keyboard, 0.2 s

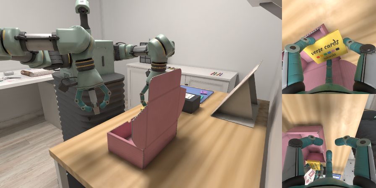R -155 253 537, 16 99 -2, -32 7 95, 35, tips 0 -25 133, 22 13 133, -22 13 133. L 70 277 652, 0 100 1, 59 0 80, 82, tips 0 50 146, 43 -24 146, -42 -23 146. Base. Camera 396, 0 33 94, 100 -1 0

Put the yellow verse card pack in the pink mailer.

R> x1 L> a20 f1 s36 x15
